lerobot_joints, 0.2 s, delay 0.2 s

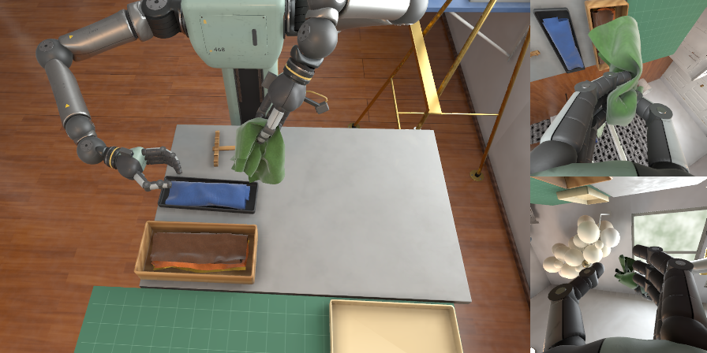R joints 79 68 -90 103 -3 40 -13, 592 -137 1000, 24 97 -9, -97 24 1, 39, tips 0 -30 145, 23 27 147, 0 27 147, -23 28 147. L joints 132 41 -93 92 -73 28 -32, 603 119 1194, 40 -46 -80, 90 0 44, 0, tips 0 8 144, 23 7 143, 0 -8 150, -23 4 143. Torso joints 607. Base. Camera 1145 184 1870, -54 -7 -84, -6 100 -4
{"right_j1.pos": 79.0, "right_j2.pos": 67.6, "right_j3.pos": -90.5, "right_j4.pos": 103.4, "right_j5.pos": -2.9, "right_j6.pos": 39.6, "right_j7.pos": -12.9, "right_grip.pos": 31, "right_thumb_x.pos": 0.0, "right_thumb_y.pos": -29.6, "right_thumb_z.pos": 145.2, "right_index_x.pos": 23.0, "right_index_y.pos": 27.4, "right_index_z.pos": 147.0, "right_middle_x.pos": 0.0, "right_middle_y.pos": 27.5, "right_middle_z.pos": 147.0, "right_ring_x.pos": -23.0, "right_ring_y.pos": 27.7, "right_ring_z.pos": 146.8, "left_j1.pos": 131.6, "left_j2.pos": 40.9, "left_j3.pos": -93.1, "left_j4.pos": 91.6, "left_j5.pos": -73.1, "left_j6.pos": 27.7, "left_j7.pos": -32.0, "left_grip.pos": 0, "left_thumb_x.pos": 0.0, "left_thumb_y.pos": 7.9, "left_thumb_z.pos": 144.3, "left_index_x.pos": 23.0, "left_index_y.pos": 6.6, "left_index_z.pos": 143.3, "left_middle_x.pos": 0.0, "left_middle_y.pos": -7.8, "left_middle_z.pos": 149.5, "left_ring_x.pos": -23.0, "left_ring_y.pos": 4.5, "left_ring_z.pos": 143.3, "t1.pos": 606.6, "forward.pos": 0.0, "left.pos": 0.0, "turn_left.pos": 0.0}

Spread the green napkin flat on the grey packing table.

{"right_j1.pos": 78.9, "right_j2.pos": 67.6, "right_j3.pos": -90.5, "right_j4.pos": 103.3, "right_j5.pos": -2.8, "right_j6.pos": 39.6, "right_j7.pos": -12.9, "right_grip.pos": 31, "right_thumb_x.pos": 0.0, "right_thumb_y.pos": -29.2, "right_thumb_z.pos": 145.2, "right_index_x.pos": 23.0, "right_index_y.pos": 27.6, "right_index_z.pos": 146.9, "right_middle_x.pos": 0.0, "right_middle_y.pos": 26.9, "right_middle_z.pos": 146.9, "right_ring_x.pos": -23.0, "right_ring_y.pos": 27.9, "right_ring_z.pos": 146.8, "left_j1.pos": 131.6, "left_j2.pos": 40.8, "left_j3.pos": -93.2, "left_j4.pos": 91.6, "left_j5.pos": -73.0, "left_j6.pos": 27.6, "left_j7.pos": -31.9, "left_grip.pos": 0, "left_thumb_x.pos": 0.0, "left_thumb_y.pos": -6.9, "left_thumb_z.pos": 136.4, "left_index_x.pos": 23.0, "left_index_y.pos": 7.4, "left_index_z.pos": 142.8, "left_middle_x.pos": 0.0, "left_middle_y.pos": 7.7, "left_middle_z.pos": 142.6, "left_ring_x.pos": -23.0, "left_ring_y.pos": 5.4, "left_ring_z.pos": 142.9, "t1.pos": 606.6, "forward.pos": -92.1, "left.pos": 47.1, "turn_left.pos": -0.1}
